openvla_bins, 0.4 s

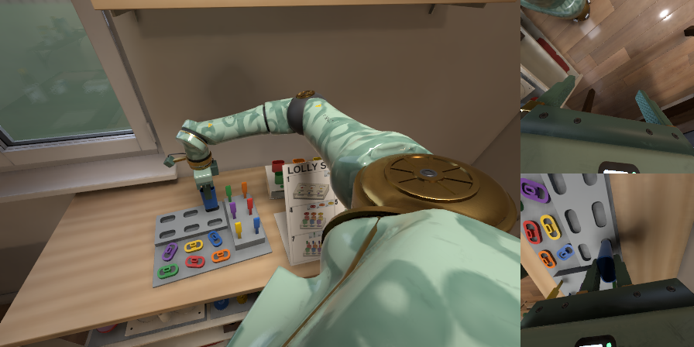R -171 61 678, 0 74 67, -30 -64 71, 24. L -470 640 217, 0 74 68, -58 55 -60, 110. Base. Head -54 43. Camera 1416, 0 -73 -68

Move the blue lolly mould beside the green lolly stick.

129 131 131 128 128 128 0 128 128 128 128 128 128 255 128 128 128 128 128
